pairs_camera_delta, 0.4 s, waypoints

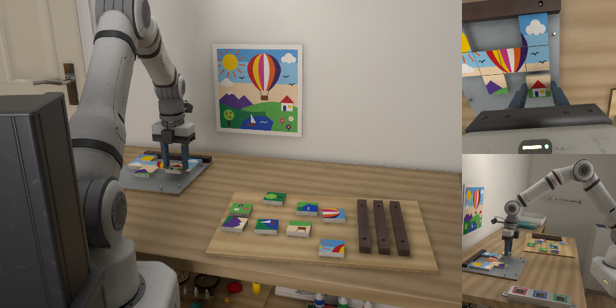R -155 30 1426, 4 94 34, 94 8 -32, 47. Base. Camera 561, -4 -94 -34

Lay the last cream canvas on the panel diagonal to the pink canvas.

position x=+1 y=+5 z=+2 rotation rx=+0.1 ry=-0.2 rz=+0.0 grip=-6 | base forward=+0 left=+0 turn_left=+0.0
